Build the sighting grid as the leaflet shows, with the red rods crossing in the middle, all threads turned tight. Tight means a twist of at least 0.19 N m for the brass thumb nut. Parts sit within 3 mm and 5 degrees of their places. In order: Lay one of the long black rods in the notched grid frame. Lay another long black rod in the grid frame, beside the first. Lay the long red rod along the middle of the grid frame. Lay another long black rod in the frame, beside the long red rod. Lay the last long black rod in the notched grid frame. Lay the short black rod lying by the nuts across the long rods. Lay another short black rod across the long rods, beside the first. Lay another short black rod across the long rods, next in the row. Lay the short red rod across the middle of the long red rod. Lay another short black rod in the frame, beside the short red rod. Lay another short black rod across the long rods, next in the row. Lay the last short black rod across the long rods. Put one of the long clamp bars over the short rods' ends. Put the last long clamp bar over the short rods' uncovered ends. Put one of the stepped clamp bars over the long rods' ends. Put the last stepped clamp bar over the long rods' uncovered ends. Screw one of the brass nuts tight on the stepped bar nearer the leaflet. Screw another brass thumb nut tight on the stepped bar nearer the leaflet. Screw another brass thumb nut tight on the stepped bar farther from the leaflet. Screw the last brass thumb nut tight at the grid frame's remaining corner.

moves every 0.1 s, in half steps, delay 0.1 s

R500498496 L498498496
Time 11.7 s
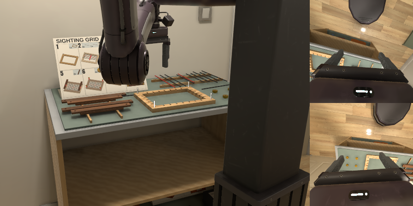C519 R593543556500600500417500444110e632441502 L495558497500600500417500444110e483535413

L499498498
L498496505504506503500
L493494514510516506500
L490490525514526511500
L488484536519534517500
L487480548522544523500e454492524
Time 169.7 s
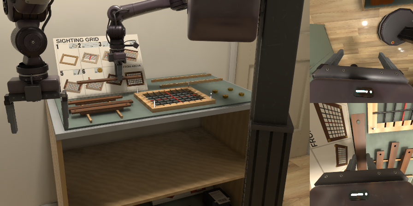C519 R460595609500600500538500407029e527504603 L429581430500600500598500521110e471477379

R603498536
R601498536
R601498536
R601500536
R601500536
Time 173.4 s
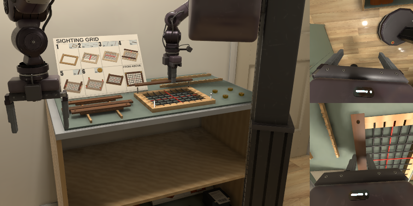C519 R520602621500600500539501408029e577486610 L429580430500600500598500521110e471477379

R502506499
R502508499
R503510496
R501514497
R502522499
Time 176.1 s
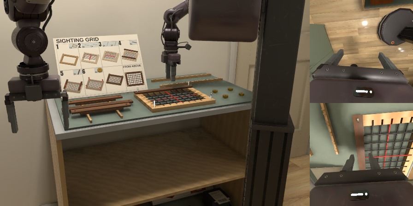C519 R517598619500600500539501408044e578485610 L429580430500600500598500521110e471477379

R424490441
R416498434500502500500
R415500432e426544506
R415498432e417540502
R416496434
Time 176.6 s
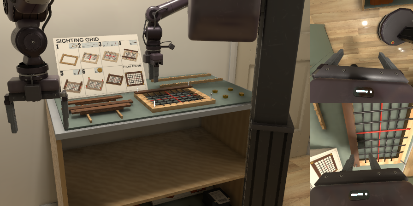C519 R495596603500600500539500408044e564494612 L429581430500600500598500521110e471477380

R417500431
R415500432
R416498434
R415498432e402518471
R417498431e395498465
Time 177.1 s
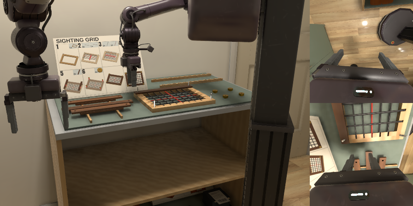C519 R472596584500600500538500408044e541505608 L429581430500600500598500521110e471477379

R416498434500502500500e395482459
R424502441e405486454
R437508450e425500453
R459514464
R481520483
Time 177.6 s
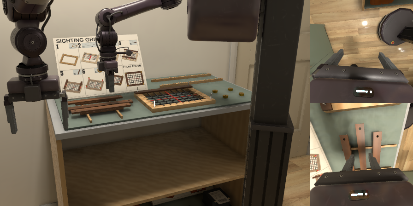C519 R451597568500600500538500407044e516503597 L428581429500600500598500521110e471477379

R496520495
R501512502
R503504501
hold
hold
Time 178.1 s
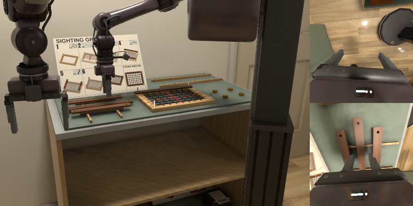C519 R449601567500600500538500407044e512505594 L429581429500600500598500521110e471477379

hold
hold
hold
R505498502
hold
hold
R503498501
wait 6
R503510501
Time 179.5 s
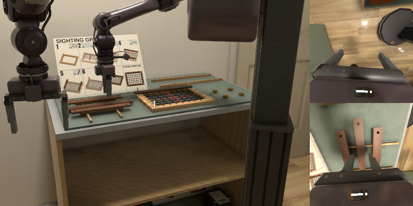C519 R449601567500600500538500407044e513505594 L429581429500600500598500521110e471477379

R501524502
R500538500
R498546501
R500540500
R503526501
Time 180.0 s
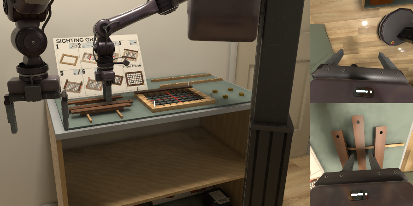C519 R449609567500600500538500407044e512509592 L429581429500600500598500521110e471477379

hold
R503502501
R503498501500500500460
R502498499500500500460
R502498499500500500460
hold
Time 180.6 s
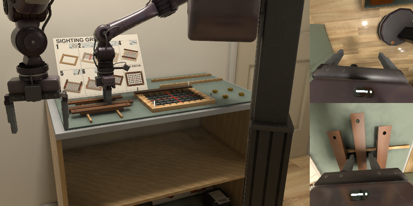C519 R449612567500600500538500407044e511510591 L429581429500600500598500521110e471477379

hold
R503498501501500502466
hold
hold
hold
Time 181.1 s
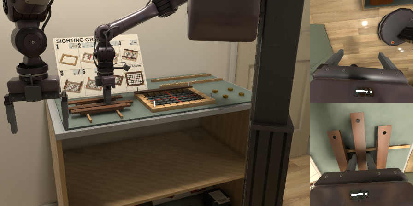C519 R449612567500600500538501407029e511510591 L429581429500600500598500521110e471477379

hold
R503486501
R503468501
R504444500
R511428499
R531434505
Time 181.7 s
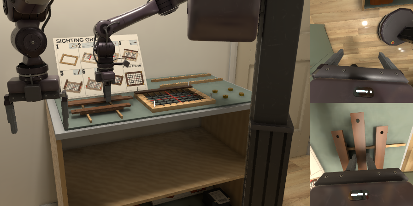C519 R449606567499600501538501407029e513508593 L429581429500600500598500521110e471477379

R556456511e539476535
R582478515e557480542
R601492517
R609500520
R609500520
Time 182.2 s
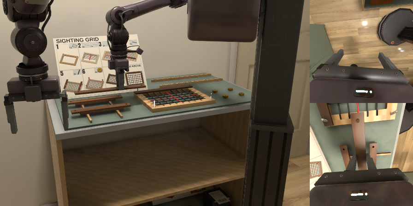C519 R466595570499600501538501407029e527502604 L429581429500600500598500521110e471477379

R608500518
R608500518499500498500
R608500518
R609500520
R610500519
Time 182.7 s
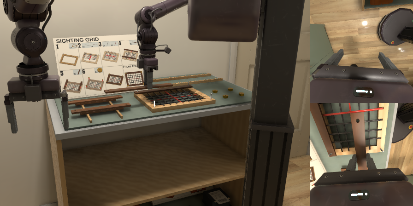C519 R495595576500600500538500407029e553497611 L429581430500600500598500521110e471477379

R610498517
R608498518
R603500518
R591504515
R574506512e558464477
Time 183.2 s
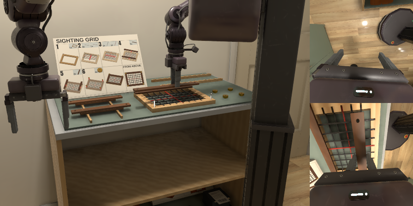C519 R524596581500600500538500407029e580485609 L429580430500600500598500521110e471477379

R545514507e533488486
R521520501e505500497
R507514501
R503506501
hold
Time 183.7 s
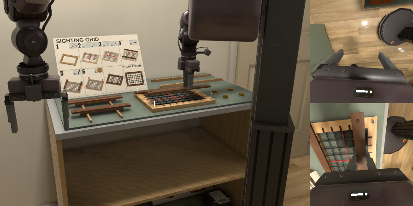C519 R535599583500600500538500407029e587481606 L429581430500600500598500521110e471477380

hold
hold
hold
R502500499
hold
hold
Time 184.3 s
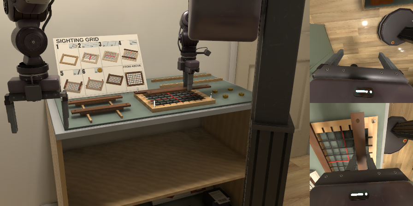C519 R535600583500600500538500407029e587481606 L429581430500600500598500521110e471477380

hold
hold
R506500489
R510502475
R515504462
R518504454
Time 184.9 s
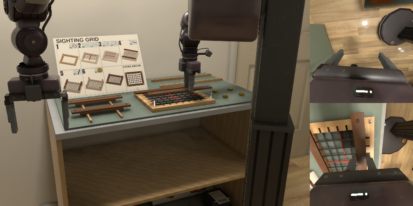C519 R537600579500600500538500407029e587481606 L429581430500600500598500521110e471477380

R517508461498500501500
R510510475
R506508489
R503506496
R500506500
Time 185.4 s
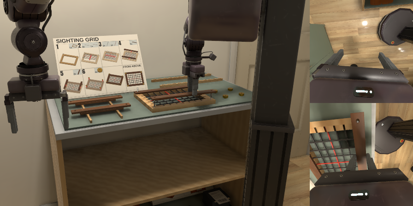C519 R539602572500600499538500407029e585482607 L429581430500600500598500521110e471477380

R502508499
R502512499
R502516499
R502522499
R503528501
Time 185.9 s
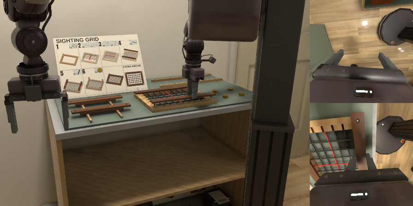C519 R539606572500600500538500407029e583484608 L429581430500600500598500521110e471477380

R502524499
R502516499
hold
hold
hold
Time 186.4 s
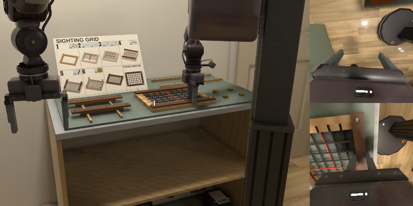C519 R539611572500600500538500407029e579487609 L429581430500600500598500521110e471477380

hold
hold
R502500499500500500515
hold
hold
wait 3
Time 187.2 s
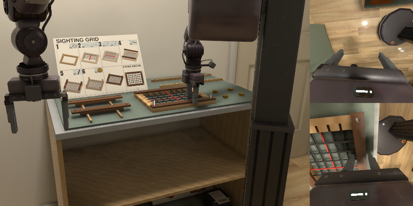C519 R539611572500600500538500407044e579487609 L429581430500600500598500521110e471477380

R502492499
R502480499
R499462498
R497440499
R485434496
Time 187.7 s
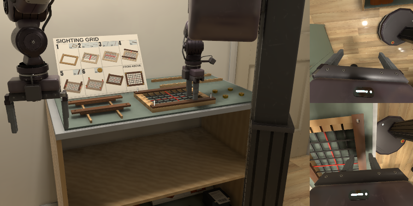C519 R539605572500600499538499407044e582484608 L429581430500600500598500521110e471477380

R464448490
R438468485
R414488481
R401498478
R400500476
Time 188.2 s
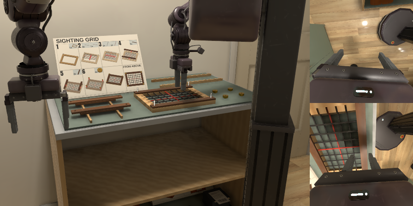C519 R523595569500600499538499407044e576487610 L429581430500600500598500521110e471477380

R402498475
R402498475e393534497
R400498476
R399498479
R401500478
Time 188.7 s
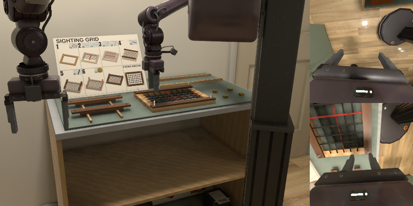C519 R495595562500600499538499407044e548499611 L429581430500600500598500521110e471477379

R400500476
R400498476e410510465
R402498475e408494459
R411502480501500502500e419490459
R427510486
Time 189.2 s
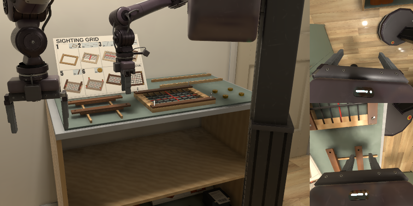C519 R467595556500600499538499407044e523502602 L429581430500600500598500521110e471477379

R451516490
R480520494
R497518499
R501510502
R501502502
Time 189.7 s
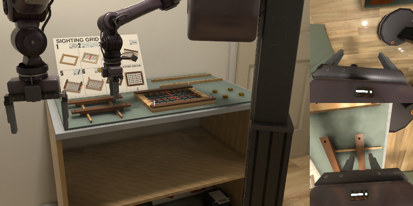C519 R458600554500600500538500407044e514504595 L429581429500600500598500521110e471477379

hold
hold
hold
R503510501
R503524501
R502538504
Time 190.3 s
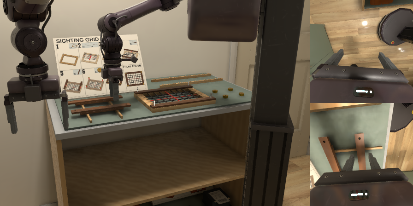C519 R458602554500600500538500407044e514504595 L429581429500600500598500521110e471477379

R502546504
R502540504
R503526501
R502510499
hold
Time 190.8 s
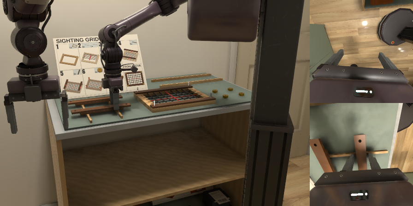C519 R458611555500600500538500407044e513509593 L429581429500600500598500521110e471477379

hold
R503498501500500500460
R503500501500500500460
R503500501500500500460
hold
R503498501
R503498501500500500470
hold
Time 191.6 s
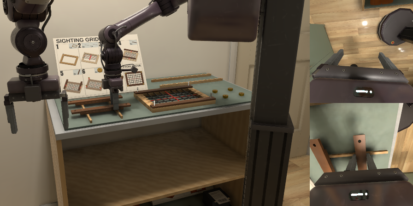C519 R458612555500600500538500407029e513509593 L429581429500600500598500521110e471477379

hold
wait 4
R502486499
R502468499
R504446503500502500500e501472511
R511432506500506500500
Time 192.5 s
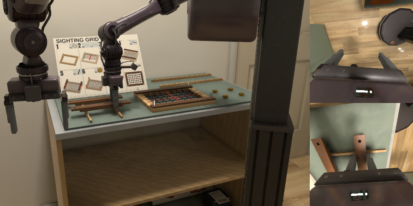C519 R458607555500600500538500407029e513508593 L429581429500600500598500521110e471477379

R532440512500514500500
R552460517500524500500
R573480528500536500500
R590496535500544500500
R597500538500548500500
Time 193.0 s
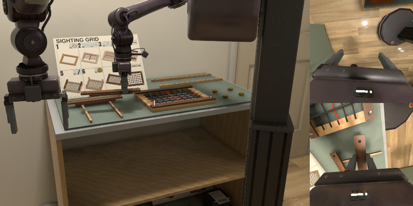C519 R471596560500600500515500401029e523502602 L429581429500600500598500521110e471477379

R600500539500550500500
R602500538500550500500
R604500537500550500500
R602498538500550500500
R600498539497550499500
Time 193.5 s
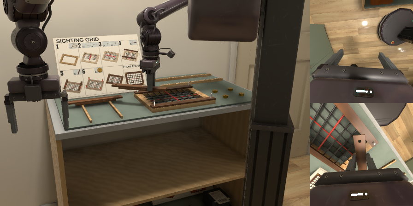C519 R498596570500600501468500405029e550498611 L429581430500600500598500521110e471477379

R600500539498550501500
R601500536500550500500
R601498536500550500500
R599498537500550500500e596452475
R597500536500548500500e588452465
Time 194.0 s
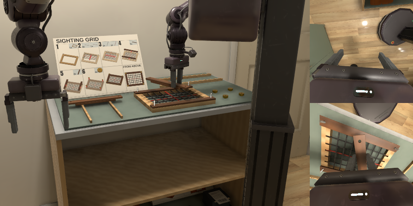C519 R526596581500600500428500431029e578486609 L429581430500600500598500521110e471477379

R590500533500546500500
R578504530500538500500
R559508521500530500500
R535514512502518499500
R518518505
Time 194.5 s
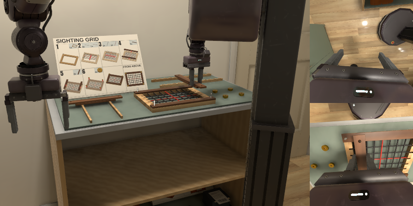C519 R546597589500600500408500461029e597474600 L429580430500600500598500521110e471477380

R505514502500502500500
hold
R502500499
hold
hold
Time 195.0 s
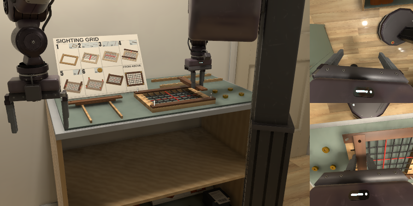C519 R547600590500600500407500463029e596474601 L429581430500600500598500521110e471477380

hold
hold
hold
hold
R499498498
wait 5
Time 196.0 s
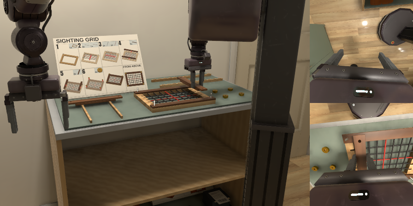C519 R546600589500600500407500463029e596475601 L429581430500600500598500521110e471477380

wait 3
R512502501
R525504506
R539506513
R546510514501498502500
R538510511
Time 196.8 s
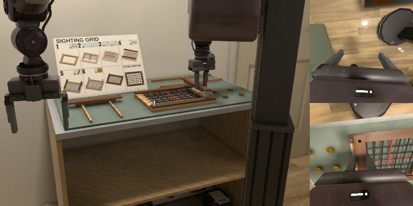C519 R552601592500600500407500463029e597473600 L429581430500600500598500521110e471477380

R525510506
R511510504
R502508499
R499506498
R502506499
